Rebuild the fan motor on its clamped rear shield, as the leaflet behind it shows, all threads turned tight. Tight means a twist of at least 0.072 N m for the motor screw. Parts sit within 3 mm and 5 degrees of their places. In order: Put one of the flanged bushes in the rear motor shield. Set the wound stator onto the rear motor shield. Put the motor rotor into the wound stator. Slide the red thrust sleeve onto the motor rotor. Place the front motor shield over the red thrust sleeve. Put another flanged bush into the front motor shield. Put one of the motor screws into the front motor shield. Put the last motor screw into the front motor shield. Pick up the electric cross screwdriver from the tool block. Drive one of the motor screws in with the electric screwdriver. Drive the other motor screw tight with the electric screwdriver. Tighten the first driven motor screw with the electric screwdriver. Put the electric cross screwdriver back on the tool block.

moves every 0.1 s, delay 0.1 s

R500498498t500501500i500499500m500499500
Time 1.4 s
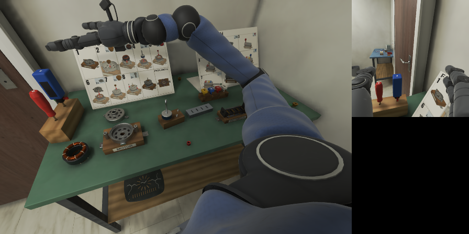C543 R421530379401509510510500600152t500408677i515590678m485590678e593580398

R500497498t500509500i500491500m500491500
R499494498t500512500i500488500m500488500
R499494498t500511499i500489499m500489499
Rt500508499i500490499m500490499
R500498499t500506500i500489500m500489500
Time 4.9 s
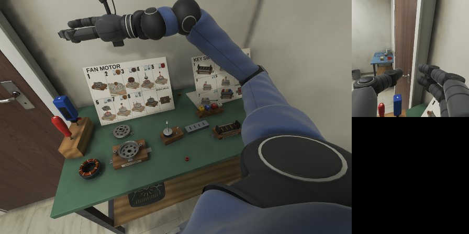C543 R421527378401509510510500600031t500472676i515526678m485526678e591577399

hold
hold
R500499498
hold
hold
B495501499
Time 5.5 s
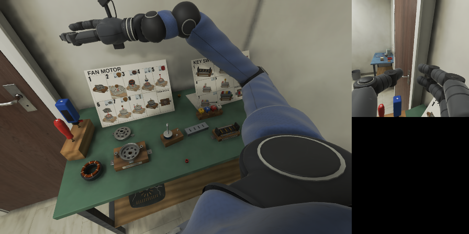C543 R421528378401509510510500600031t500472676i515526678m485526678e592578398

B483505498
B469509497
B456512495
B448514494
B445515493
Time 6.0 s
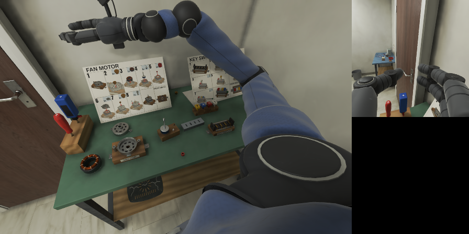C543 R421528377401509509510500600031t500472676i515526678m485526678e594578395

B446514493
B452512494
B463510496
B477506497
hold
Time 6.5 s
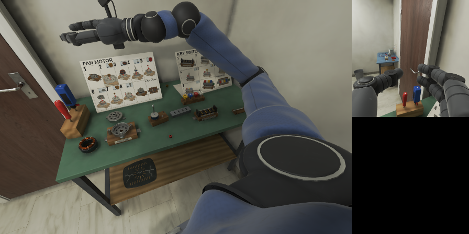C543 R420528379401509510510500600031t500472676i515526678m485526678e591579399

hold
hold
hold
hold
hold
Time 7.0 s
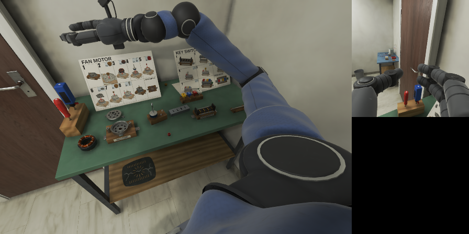C543 R421528378401509510510500600031t500472676i515526678m485526678e592578398

hold
hold
hold
R500499498
R499501499500500499500
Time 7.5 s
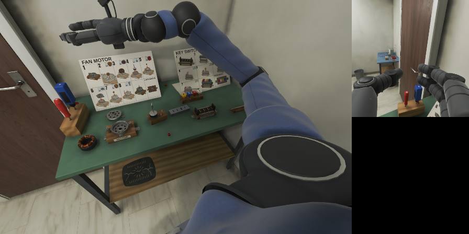C543 R421528378401509510510500600031t500472676i515526678m485526678e592578398

R498504500499501498500
R496507502499501497500e503495499
R495509503499501496500e505493500
R496511504499501495500e505492500
R496515505498502495500e504491499
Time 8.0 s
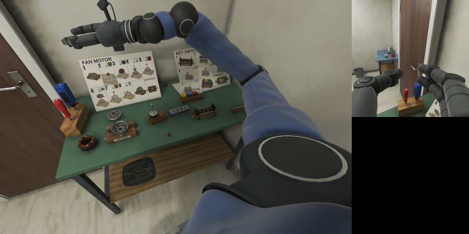C543 R419533380402514511511501599031t500472676i515526678m485526678e591576399

R496518507498502494500e504490499
R496519508498502493500e503489500
R496521510498503492500e502488501
R497523512497504491500e501485501
R499525513497504490500e502484501
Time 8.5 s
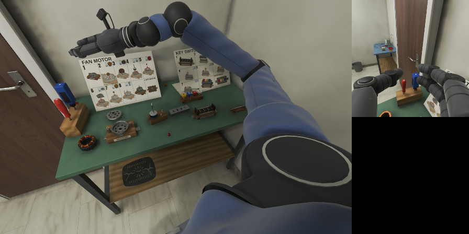C543 R417544385404526514516504599031t500472676i515526678m485526678e591569400

R501528514497504490500e504485500
R502529517497505490500e505484500
R505529519497506489500e503482500
R507529519498507489500e503481500
R509530521498507489500e503482499
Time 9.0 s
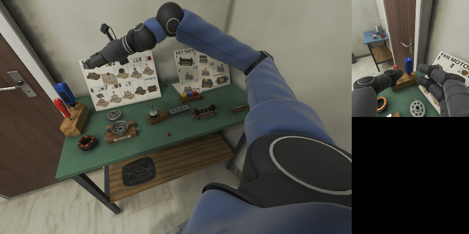C543 R419560395412543520525506597031t500472676i515526678m485526678e592560400

R512530523497508488500e502482500
R516530523497508488500e504481499
R519530524498509488500e504480499
R522529526498509488500
R524526526498510489500e504482498
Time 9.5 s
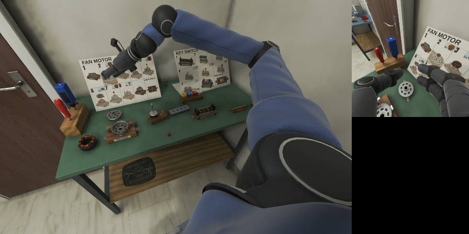C543 R428578409426561529540504591031t500472676i515526678m485526678e593551400

R526526527498510489500e505478497
R529523526498510489500e504480497
R531522525498511489500e505483497
R532520525499511489500e505483497
R533518524499510490500e503486497
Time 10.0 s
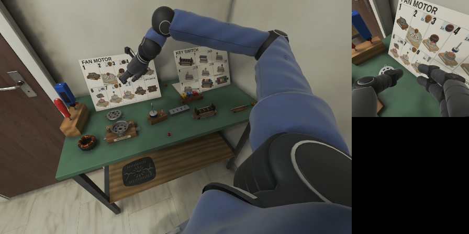C543 R444592424445574538557499582031t500472676i515526678m485526678e596541398

R534516523499510490500e506485496
R534515521499510491500e505486496
R533512520499510492500e506488496
R533511519499510492500e504490497
R532509516500509492500e504490497
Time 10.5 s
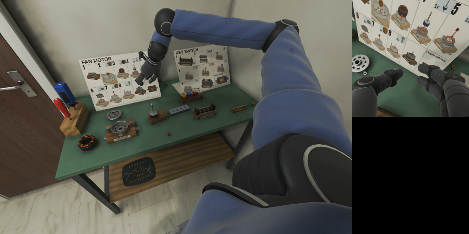C543 R463601436464582544570492571031t500472676i515526678m485526678e599533396

R529507514500508493500e504491497
R527505512500508494500e504492497
R524505511500507495500e504493497
R522504509500506495500e502495498
R519502507500505496500e503496498
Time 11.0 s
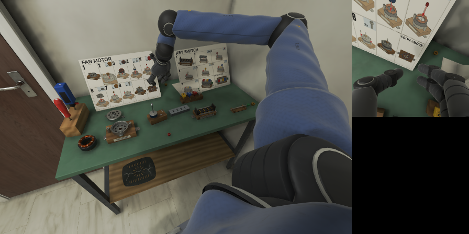C543 R478606444479586547577485561031t500472676i515526678m485526678e602529394

R515501505500504497500e503497498
R512501504500503497500e501498499
R508500502501503498500
R504498500
hold
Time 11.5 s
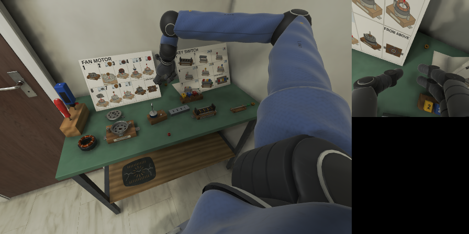C543 R485608447486586548581482556031t500472676i515526678m485526678e602528393

R500498499
hold
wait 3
R500498498
R501498498
hold
